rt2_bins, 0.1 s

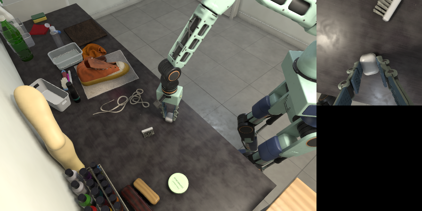R 560 86 787, -1 0 -100, 97 -24 -1, 35. Camera 503 661 1606, 11 -60 -79, -99 -14 -4

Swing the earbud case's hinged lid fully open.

0 128 128 128 128 128 128 205
